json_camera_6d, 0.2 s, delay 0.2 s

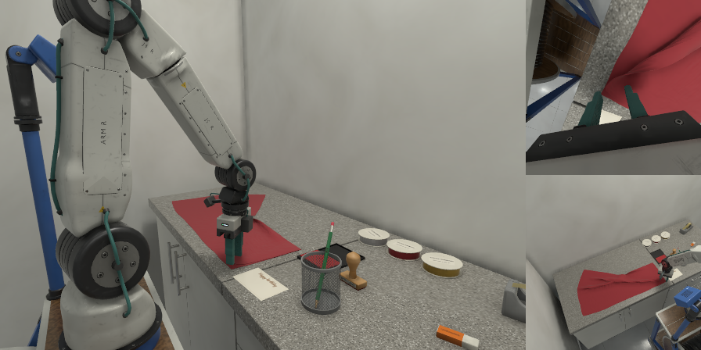R -75 212 840, -3 97 23, 34 -20 92, 40. Camera 402, -3 -98 -20
{"arm": {"position": [-0.075, 0.212, 0.840], "rotation": [-0.941, -0.106, 0.321, 0.336, -0.202, 0.920], "gripper": 0.040}}

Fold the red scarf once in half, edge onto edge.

{"arm": {"position": [-0.075, 0.175, 0.834], "rotation": [-0.941, -0.105, 0.321, 0.336, -0.204, 0.919], "gripper": 0.040}}
